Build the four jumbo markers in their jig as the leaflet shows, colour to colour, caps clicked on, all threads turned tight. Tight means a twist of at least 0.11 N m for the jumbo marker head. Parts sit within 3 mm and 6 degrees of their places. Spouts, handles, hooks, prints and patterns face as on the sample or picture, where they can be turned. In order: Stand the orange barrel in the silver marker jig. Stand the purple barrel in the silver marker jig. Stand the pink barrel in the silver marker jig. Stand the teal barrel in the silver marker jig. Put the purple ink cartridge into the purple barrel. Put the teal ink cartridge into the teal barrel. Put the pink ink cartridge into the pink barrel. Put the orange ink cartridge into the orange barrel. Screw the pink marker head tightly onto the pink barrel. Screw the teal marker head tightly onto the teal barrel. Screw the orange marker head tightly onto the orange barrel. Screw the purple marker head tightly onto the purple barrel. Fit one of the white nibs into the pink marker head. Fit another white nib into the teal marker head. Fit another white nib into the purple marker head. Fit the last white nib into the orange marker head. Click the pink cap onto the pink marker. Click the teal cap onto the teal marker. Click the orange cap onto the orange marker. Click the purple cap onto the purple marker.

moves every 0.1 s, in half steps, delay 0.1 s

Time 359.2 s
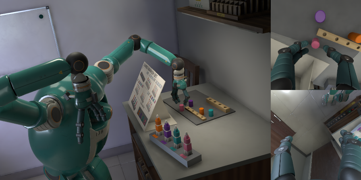C522 R446628478500600501537499593126t500425646i512574647m488574647e376582456 L539697658500600502565502424037t500527645i512473646m488473646e483608694

L500532498t500484495i500513497m500513497
L500522498t500506502i500496501m500497501
L500512500
Lt500510503i500493502m500493502
L500502500t500504501i500497501m500497501
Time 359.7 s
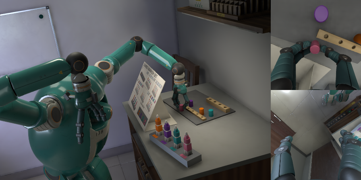C522 R446628478500600501537499593126t500425646i512574647m488574647e376582456 L539703658500600502565502424030t500524645i512477646m488477646e485611693

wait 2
L500500500t500491500i500509500m500508500
Lt500495499i500504499m500504499
Lt500481493i500515495m500515495
Lt500495500i500505500m500505500
Lt500502501i500499501m500499501
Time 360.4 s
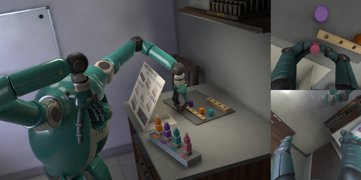C522 R446628478500600501537499593126t500425646i512574647m488574647e376582456 L539703658500600502565501424019t500518644i512482645m488482645e485611693

Lt500485494i500512496m500512496
Lt500468481i500525488m500525488
Lt500461472i500532482m500532482
L501492496t500463474i500531483
L502478490t500463474i500533482m500533482
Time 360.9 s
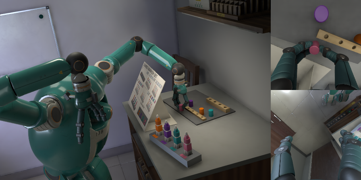C522 R446628478500600501537499593126t500425646i512574647m488574647e376582456 L539703658500600502565501424014t500514643i512484645m488483645e485611693

L505464470500502500500t500464475
L507456442e518492484
L512456419500502502500e535494471
L515458403
L515462397500502500500
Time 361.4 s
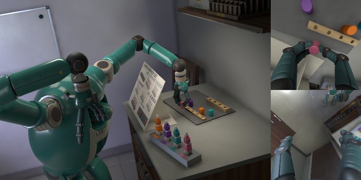C522 R446628478500600501537499593126t500425646i512574647m488574647e376582456 L541694646500600501564501424013t500514643i512484645m488483645e489609690

L513464396500502500500
L513466396500502500500
L511466394500502502500
L509466395502502502500
L505466395502504500500
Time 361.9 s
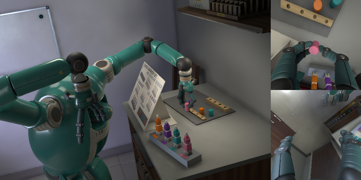C522 R446628478500600501537499593126t500425646i512574647m488574647e375582456 L545685618499600501563502423013t500514643i512484645m488483645e503611676

L501466394e542492421
L497466395e536490420
L492466396500502500500e530488421
L487466395
L482466396500502500500
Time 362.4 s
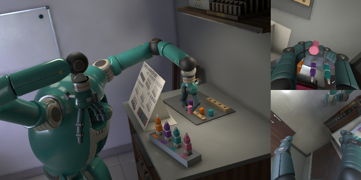C522 R446628478500600501537499593126t500425646i512574647m488574647e375582456 L545675590499600502561503421013t500514643i512484645m488483645e514609655

L480466397
L475468398500502500500
L474468398
L473470400500504500500
L472470397
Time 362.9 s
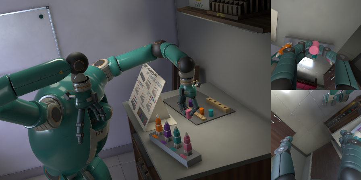C522 R446628478500600501537499593126t500425646i512574647m488574647e375582456 L539666562498600503560503420013t500514643i512484645m488483645e518607631

L474478404
L476486415
L483498439500502500500t500464476i500534481m500534481
L489508465
L497514485
